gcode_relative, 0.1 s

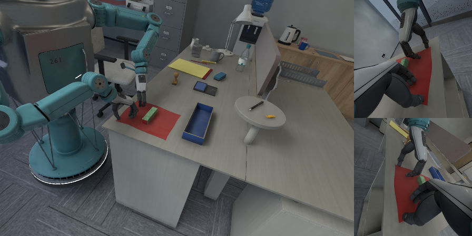R 451 26 20, 0 1 -100, 55 83 1, 38, tips 15 20 124, 21 73 125, 4 73 125. L 436 164 21, 0 0 -100, -72 69 0, 38, tips 15 -20 124, 21 -73 126, 4 -73 125. Base. Camera 879 -477 561, -26 74 -62, 88 45 16

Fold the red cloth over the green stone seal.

T1 G91 G1 X-0.6 Y-0.3 Z-1.3 A0.0 B0.0 C0.0 S37.8
T2 G91 G1 X0.5 Y-0.1 Z-1.3 A0.0 B0.0 C0.0 S38.5
